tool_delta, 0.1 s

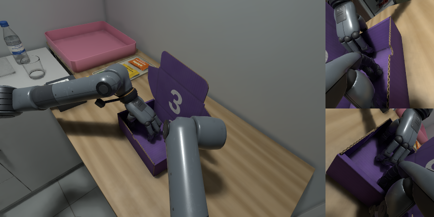R 88 520 329, 20 98 2, -58 10 81, 28, tips 16 19 123, 25 63 124, 6 64 124, -14 61 121. L -37 533 410, 0 100 0, -89 0 45, 61, tips 16 -9 123, 27 -86 125, 6 -86 124, -16 -86 121. Base. Camera 551, 5 70 71, 100 -8 0

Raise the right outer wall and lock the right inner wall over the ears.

R500496503501500500480t502519496i499491498m500496499r500500500 L499502507500501500501t500501500i500501500m500500500r500500500 B500500500
